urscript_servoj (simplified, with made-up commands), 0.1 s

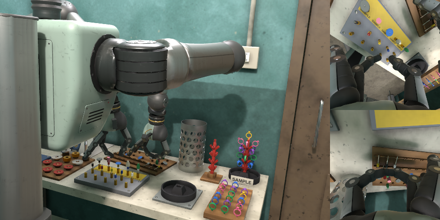R joints 96 25 -112 103 -66 -4 76, 512 -86 52, 9 6 -99, -3 100 5, 0, tips 0 -9 128, 23 95 135, 0 4 130, -23 93 137. L joints 113 6 -113 129 -58 -1 -21, 345 -18 116, 8 -8 -99, 63 -77 12, 16, tips 0 17 145, 23 -97 134, 0 -16 146, -23 -103 129. Torso joints 723. Base. Camera -531 -540 500, 91 36 -22, 38 -92 5
right: servoj([1.6703, 0.4298, -1.9492, 1.8020, -1.1493, -0.0658, 1.3272])
right: rq_move(255)
right: set_thumb([0.000, -0.009, 0.128])
right: set_index([0.023, 0.095, 0.135])
right: set_middle([0.000, 0.004, 0.130])
right: set_ring([-0.023, 0.093, 0.137])
left: servoj([1.9784, 0.0967, -1.9800, 2.2448, -1.0132, -0.0149, -0.3657])
left: rq_move(223)
left: set_thumb([0.000, 0.017, 0.145])
left: set_index([0.023, -0.097, 0.134])
left: set_middle([0.000, -0.016, 0.146])
left: set_ring([-0.023, -0.103, 0.129])
set_torso([0.723])
set_base([0.000, 0.000, 0.0000])

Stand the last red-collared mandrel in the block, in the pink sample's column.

right: servoj([1.7445, 0.5907, -1.9916, 1.9918, -1.0847, -0.1560, 1.0797])
right: set_thumb([0.000, -0.006, 0.126])
right: set_index([0.023, 0.091, 0.138])
right: set_middle([0.000, 0.000, 0.128])
left: servoj([2.0263, 0.3586, -2.0169, 2.3464, -0.9032, -0.1154, -0.7683])
left: set_index([0.023, -0.102, 0.129])
left: set_middle([0.000, -0.017, 0.146])
set_torso([0.722])
